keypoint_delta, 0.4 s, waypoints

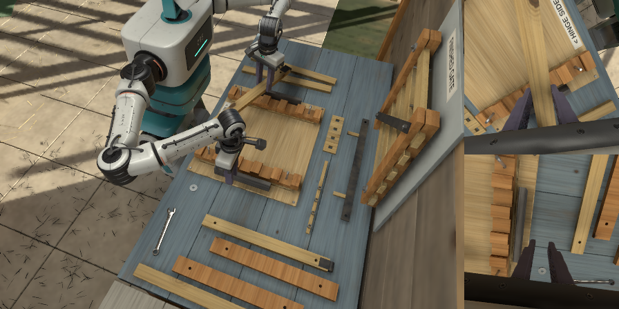R 0 895 557, 0 100 0, -37 0 -93, 26. L 129 886 979, 1 100 0, -72 1 70, 39. Base. Camera 1023, 0 81 58, 100 0 0

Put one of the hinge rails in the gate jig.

R500500500501499500501499500 L412520457495499477501500524 B500500500
